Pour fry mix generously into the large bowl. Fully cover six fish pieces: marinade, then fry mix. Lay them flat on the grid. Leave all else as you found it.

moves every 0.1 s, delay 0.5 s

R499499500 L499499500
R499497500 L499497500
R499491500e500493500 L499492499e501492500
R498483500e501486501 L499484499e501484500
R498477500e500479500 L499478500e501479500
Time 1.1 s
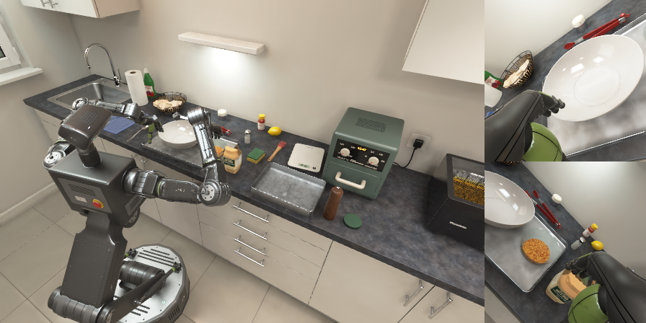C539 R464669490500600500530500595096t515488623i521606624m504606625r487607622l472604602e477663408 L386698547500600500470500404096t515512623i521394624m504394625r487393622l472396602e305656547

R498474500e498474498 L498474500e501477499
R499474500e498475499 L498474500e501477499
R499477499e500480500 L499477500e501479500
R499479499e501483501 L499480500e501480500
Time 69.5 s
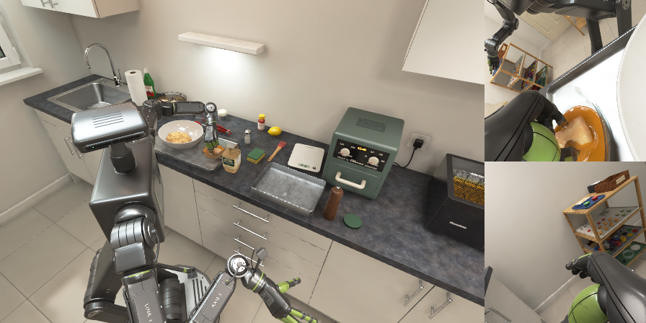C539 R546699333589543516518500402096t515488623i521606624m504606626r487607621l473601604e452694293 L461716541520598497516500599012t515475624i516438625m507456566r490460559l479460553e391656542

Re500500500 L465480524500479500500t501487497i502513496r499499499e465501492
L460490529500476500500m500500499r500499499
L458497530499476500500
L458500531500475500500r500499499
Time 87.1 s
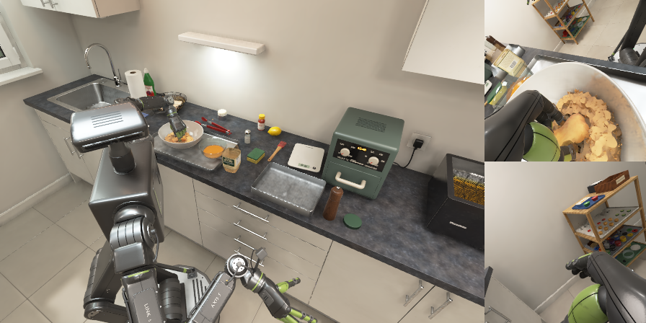C539 R546699333589542516518500402096t515488623i521606624m504606626r487607621l473601604e452693293 L409719571505600503444500583011t514472625i516438625m506455563r490457556l478458551e361649532

L486513520509500505500t501490498i501507498
L496521506501500501500t501488498i501509498
L506519493494500497500t502485497i502512497
L511512484490500493500r500500499l500500499
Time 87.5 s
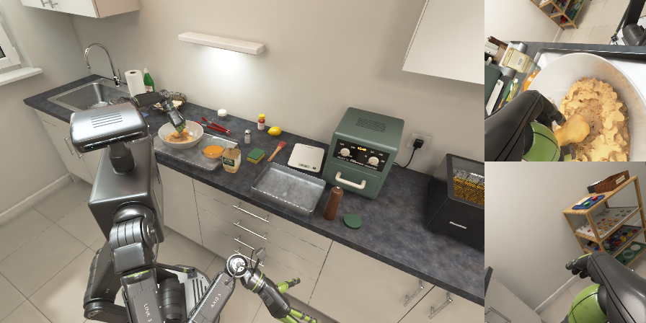C539 R545699333589542516518500402096t515488623i521606624m504606626r487607621l473601604e451693293 L408712579511597520444489582011t514472625i515437625m506455563r490457556l478458551e357648529

L514506478489500493500t502488497i502511497m500500499
L516502476490500493500t502490498i501508498
L512489481493500495500t501494498i500505499m500500501l501501501
L507472487m500500503r500501502l501501502
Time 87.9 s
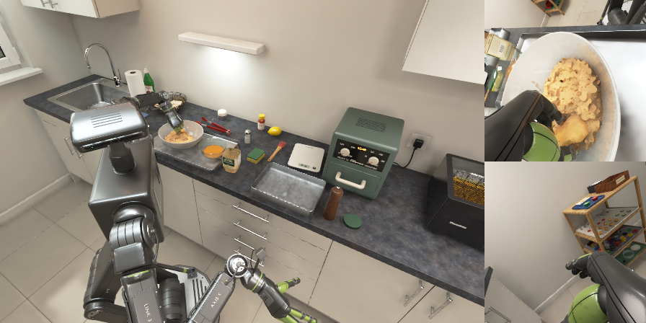C539 R545699333589542516518500402096t515488623i521606624m504606626r487607621l473601604e452693293 L404718586507596528445480581012t514472625i515436625m506455564r490457557l478458552e358648530

L511470483495501497500i500505499r500501503l501501503
L518479473490500494500m500500503
L522493468488500492500r500500502
L522504468488500491500t501491499
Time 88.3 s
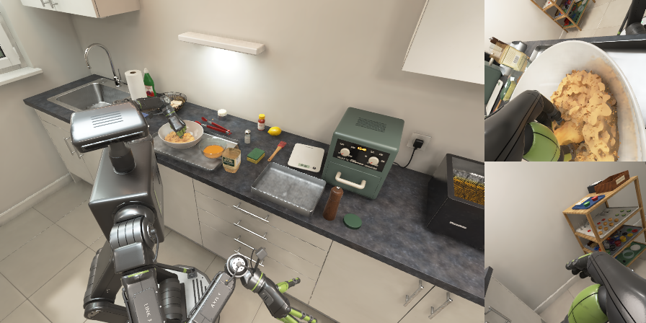C539 R545699333589542516518500402096t515488623i521606624m504606626r487607621l473601604e452693293 L410721577517598513444499583011t514472625i516437625m506455563r490457556l478458551e359651531

L516514478492500494500m500500501
L507521491498500498500
L498519504504500503500t501491498
L490513515509500506500
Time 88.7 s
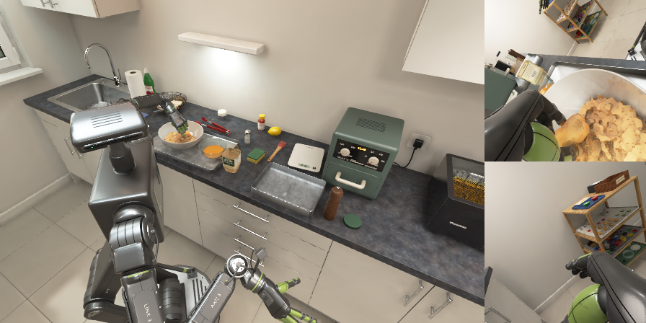C539 R545699333589542516518500402096t515488623i521606624m504606626r487607621l473601604e451693293 L416711567523597503444511582013t514474625i515436626m506456566r490458559l479459554e356650529

L486507519511500507500
L485502521511500508500t501492499m500500501r500501501l500500501
L485497520508500506500t501493499l500501501
L488490517504500503500m500500502
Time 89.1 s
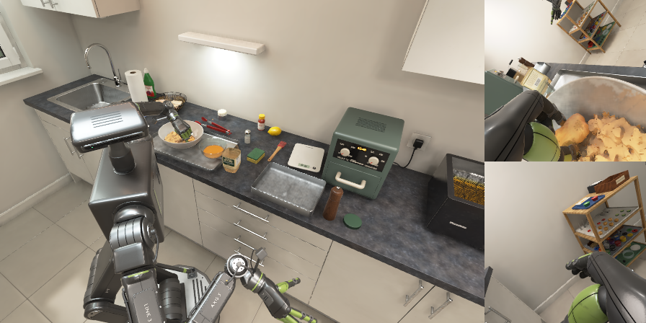C539 R545699333589542516518500402096t515488623i521606624m504606626r487607621l473601604e452693293 L422717559530595494445522581013t514474625i515435626m506456567r490458560l479459554e356652529

L493480511499500505500t501493499i501505499r500500501
L499471504494500511500l501500501
L504468500490500515500t501494499m500500502r500500502
L507471499487500518500l501500502
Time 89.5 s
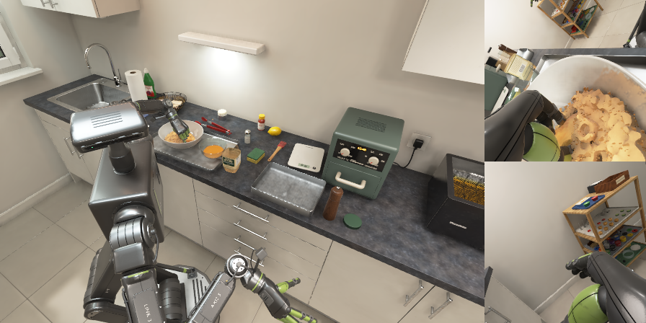C539 R545699333589542516518500402096t515488623i521606624m504606626r487607621l473601604e452693293 L416721568520598508444504583013t514473625i515435626m507456567r490458560l478459554e356651529

L509479501490500514500i500504499
L511487504m500500501r500500501
L501496499m500500501l500500501
L486505489m500500502r500501501
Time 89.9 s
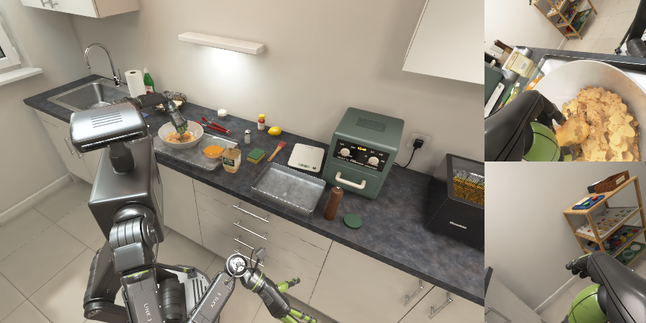C539 R545699333589542516518500402096t515488623i521606624m504606626r487607621l473601604e452693293 L412711574507600505444500583014t514474626i515435626m507456569r490459562l479460556e360649531

L487501490
L501490499500500500500
L508488504
hold
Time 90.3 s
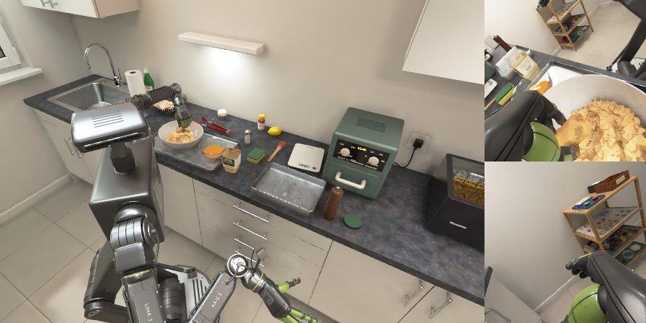C539 R546699333589543516518500402096t515488623i521606624m504606626r487607621l473601604e452693293 L415704574492599494444500583014t514475626i515434626m507456571r490459563l479460557e371650537

hold
hold
Lr500500501
Ll500500501
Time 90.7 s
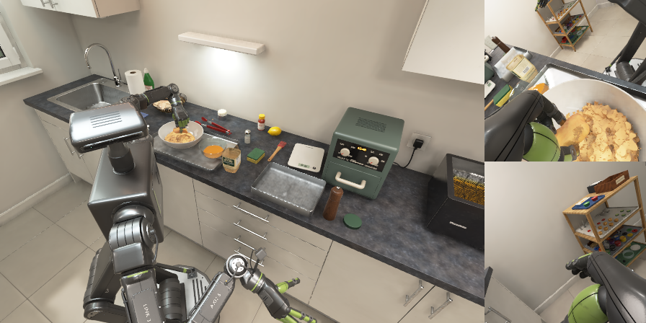C539 R545699333589542516518500402096t515488623i521606624m504606626r487607621l473601604e451693293 L412703573492600494444500583014t514475626i515434626m507456573r490460564l479460558e368649535

hold
L500498498
hold
hold
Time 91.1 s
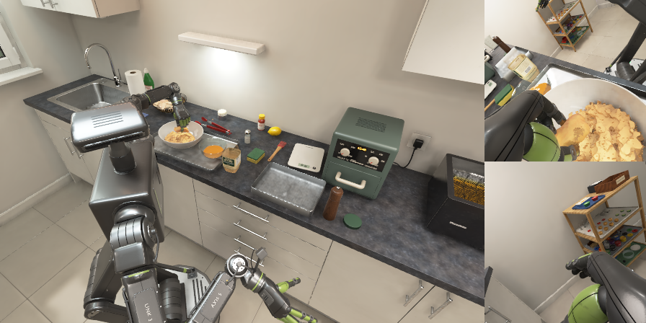C539 R546699333589542516518500402096t515488623i521606624m504606626r487607621l473601604e452693293 L413703573491599494444500583014t514475626i515434626m507456573r490460564l479460558e369649536

hold
hold
hold
hold
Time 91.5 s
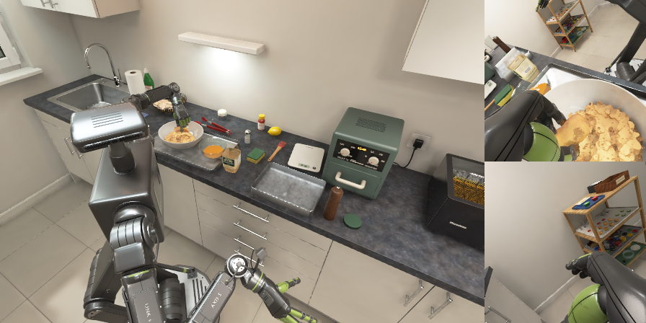C539 R546699333589542516518500402096t515488623i521606624m504606626r487607621l473601604e452693293 L413703573491599494444500583014t514475626i515434626m507456573r490460565l479460559e369649536

hold
hold
hold
hold
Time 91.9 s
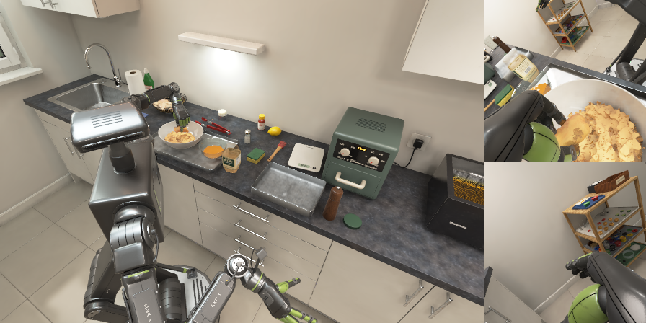C539 R546699333589542516518500402096t515488623i521606624m504606626r487607621l473601604e452693293 L413703573491599494444500583014t514475626i515434626m507456573r490460565l479460559e369649536

hold
hold
hold
hold
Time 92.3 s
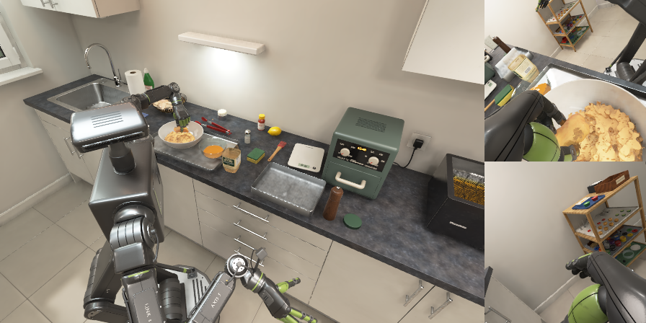C539 R546699333589542516518500402096t515488623i521606624m504606626r487607621l473601604e452693293 L413703573491599494444500583014t515474626i515434626m507456573r490460565l479460559e369649536

hold
hold
hold
hold
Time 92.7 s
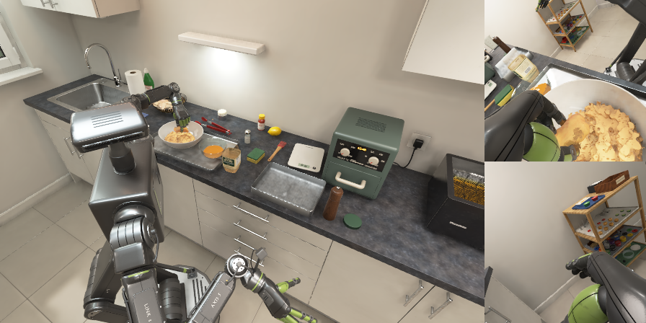C539 R546699333589542516518500402096t515488623i521606624m504606626r487607621l473601604e452693293 L413703573491599494444500583014t515474626i515434626m507456573r490460565l479460559e369649536

hold
hold
hold
hold
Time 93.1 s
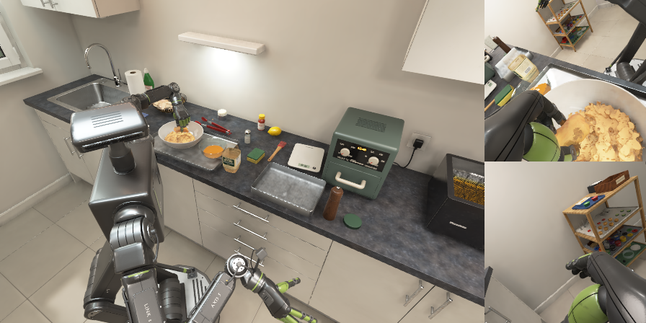C539 R546699333589542516518500402096t515488623i521606624m504606626r487607621l473601604e452693293 L413703573491599494444500583014t515474626i515434626m507456573r490460565l479460559e369649536

hold
hold
hold
hold
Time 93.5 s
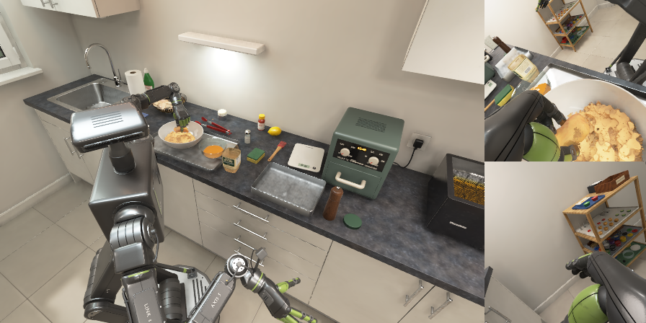C539 R546699333589542516518500402096t515488623i521606624m504606626r487607621l473601604e452693293 L413703573491599494444500583014t515474626i515434626m507456573r490460565l479460559e369649536

hold
hold
hold
hold
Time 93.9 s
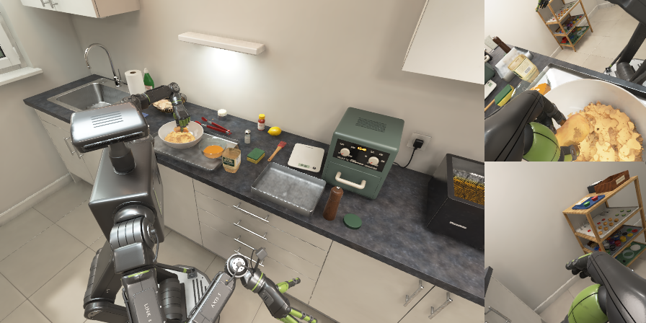C539 R546699333589542516518500402096t515488623i521606624m504606626r487607621l473601604e452693293 L413703573491599494444500583014t515474626i515434626m507456573r490460565l479460559e369649536

hold
hold
hold
hold
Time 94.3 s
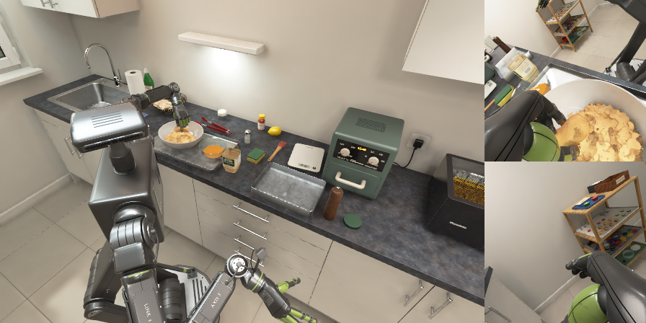C539 R546699333589542516518500402096t515488623i521606624m504606626r487607621l473601604e452693293 L413703573491599494444500583014t515474626i515434626m507456573r490460565l479460559e369649536

hold
hold
hold
hold
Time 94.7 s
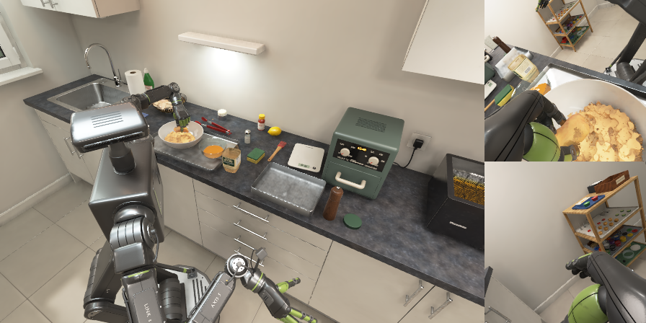C539 R546699333589542516518500402096t515488623i521606624m504606626r487607621l473601604e452693293 L413703573491599494444500583014t515474626i515434626m507456573r490460565l479460559e369649536

hold
hold
hold
hold
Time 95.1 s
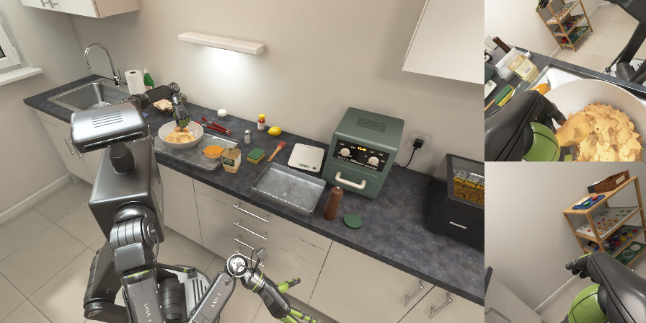C539 R546699333589542516518500402096t515488623i521606624m504606626r487607621l473601604e452693293 L413703573491599494444500583014t515474626i515434626m507456573r490460565l479460559e369649536

hold
L503484497500499500500
L507468494501498499500
L513457492502498498500
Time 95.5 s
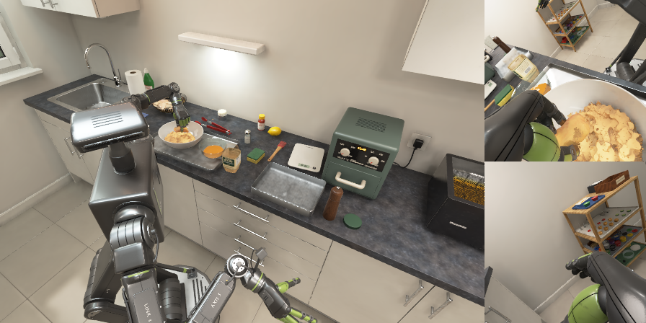C539 R546699333589542516518500402096t515488623i521606624m504606626r487607621l473601604e452693293 L413703573491599494444500583014t515474626i515434626m507456573r490460565l479460559e369649536

L521454490502498498500
L540467488501497499500
L557485486501497499500
L566495485501497499500
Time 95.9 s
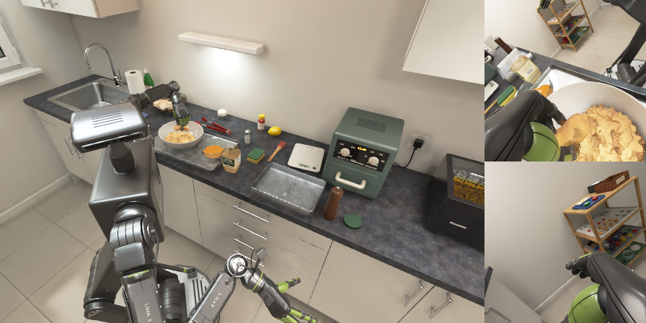C539 R546699333589542516518500402096t515488623i521606624m504606626r487607621l473601604e452693293 L414698572492600494443500582014t515474626i515434626m507456573r490460565l479460559e368649536

L566498482501497498500
L564499477502497498500
L561498472502497497500
L559498467502496497500
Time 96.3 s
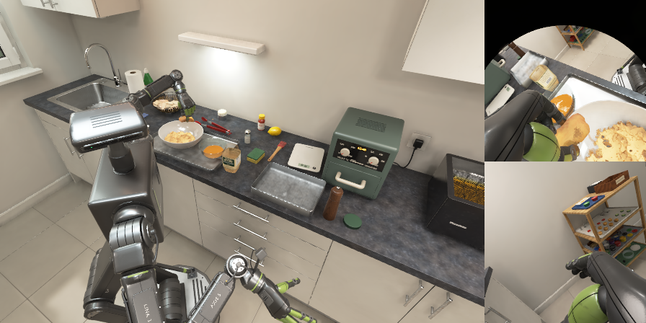C539 R545699333589542516518500402096t515488623i521606624m504606626r487607621l473601604e452693293 L427683568494600497440499580014t515474626i515434626m507456573r490460565l479460559e370648536

L557498465502496497500
L556498463502496497500
L555499461503496497500
L554499460503496497500e537503500
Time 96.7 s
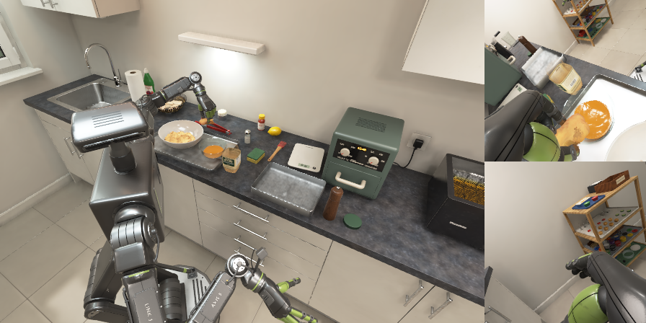C539 R546699333589543516518500402096t515488623i521606624m504606626r487607621l473601604e452693293 L456683560496600499436498577014t515474626i515434626m507456573r490460565l479460559e384652541

L553498459502496497500e539501497
L552498458502496497500e543503494
L552498458502496497500e545503491
L552499457502496497500e545499488
